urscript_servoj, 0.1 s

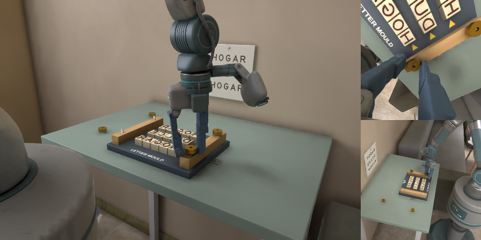R joints 68 24 131 -5 21 121, 175 -385 57, -1 -7 -100, -8 -99 7, 35. Torso joints 151. Base. Camera -348 -220 311, 92 -22 -32, -22 -97 2
servoj([1.1911, 0.4256, 2.2875, -0.0913, 0.3702, 2.1165])
rq_move(156)
set_torso([0.151])
set_base([0.000, 0.000, 0.0000])

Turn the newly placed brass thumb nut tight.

servoj([1.1934, 0.4207, 2.2943, 0.0114, 0.3516, 1.4871])
